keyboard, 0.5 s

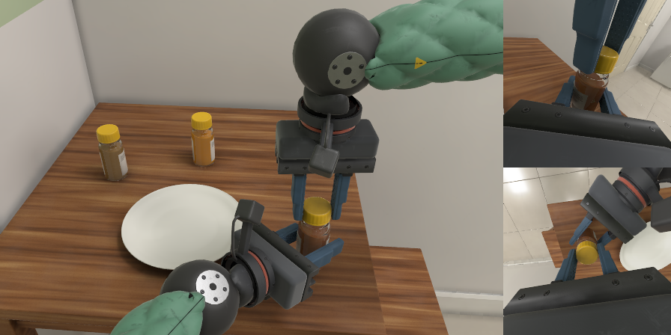R 87 379 430, 0 100 0, -100 0 -4, 38. L 100 444 443, 74 17 65, 66 0 -75, 41. Camera 1266, 1 59 81, 100 -1 0

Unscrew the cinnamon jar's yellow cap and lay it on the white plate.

R> d1 r1 q55 x10 L> x10
